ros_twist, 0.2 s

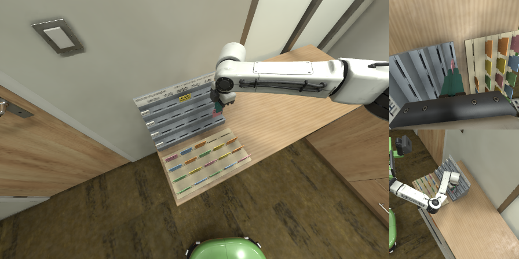R 847 59 134, -1 0 -100, -93 -37 0, 1. Base. Head -4 62. Camera 506 190 596, 47 -4 -88, -8 -100 0

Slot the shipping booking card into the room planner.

twist: {linear: {x: 0.163, y: -0.034, z: -0.031}, angular: {x: 0.00, y: 0.00, z: 0.00}}
gripper: {position: 0.000}
cmd_vel: {linear: {x: 0.000, y: 0.000}, angular: {z: 0.00}}
head: {pan: 0.00, tilt: 0.00}
